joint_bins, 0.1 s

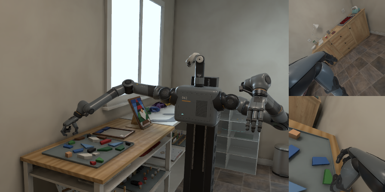R joints 31 101 -64 73 100 -27 22, 472 -757 68, 0 1 -100, 82 -57 0, 20, tips 17 21 108, 26 72 109, 6 43 75, -13 40 66. L joints 11 73 23 129 74 -98 34, 479 371 316, 0 0 -100, -100 0 0, 96, tips 17 13 122, 29 -106 123, 6 -107 125, -18 -107 121. Torso joints 625. Base. Camera 1663 438 603, -87 -46 -15, -47 88 3

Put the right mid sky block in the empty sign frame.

128 116 141 108 152 115 77 54 128 128 128 128 128 128 128 128 128 128 128 128 128 128 128 128 128 128 128 255 128 128 128 128 128 128 128 128 128 128 128 128 128 128 128 128
